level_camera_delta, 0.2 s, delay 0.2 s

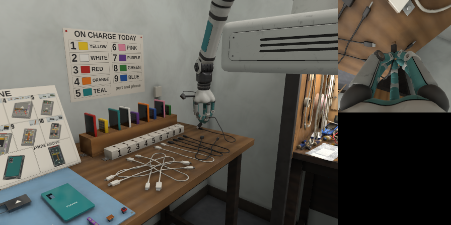R 163 285 1056, 2 100 7, 80 -6 59, 8, tips 0 -11 146, 12 -4 148, 7 10 147, -7 10 147, -12 -4 148. Base. Camera 354, 0 23 97, 100 1 0

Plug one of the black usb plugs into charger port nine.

R500500500500500500492t500520488i485505491m491488491r508489492l513504492 B500500500
